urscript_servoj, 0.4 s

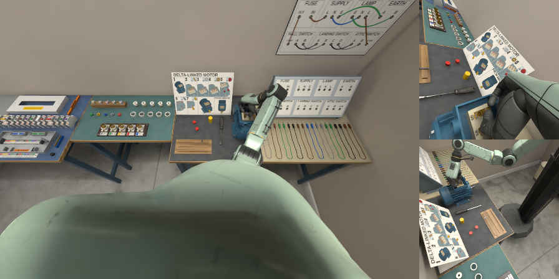R joints 11 35 73 32 -92 -61, 718 -5 190, -2 -3 -100, 56 83 -3, 3, tips 23 40 129, 24 71 131, 8 53 87, -14 49 78. Torso joints 752. Base. Camera 92 20 914, 46 15 -88, 31 -95 0
servoj([0.1871, 0.6126, 1.2674, 0.5589, -1.6069, -1.0654])
rq_move(248)
set_thumb([0.023, 0.040, 0.129])
set_index([0.024, 0.071, 0.131])
set_middle([0.008, 0.053, 0.087])
set_ring([-0.014, 0.049, 0.078])
set_torso([0.752])
set_base([0.000, 0.000, 0.0000])

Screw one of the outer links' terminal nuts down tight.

servoj([0.1872, 0.6133, 1.2665, 0.5590, -1.6057, -1.0660])
rq_move(255)
set_thumb([0.011, 0.045, 0.129])
set_index([0.035, 0.066, 0.131])
set_middle([0.008, 0.053, 0.086])
set_base([0.000, 0.000, 0.0003])
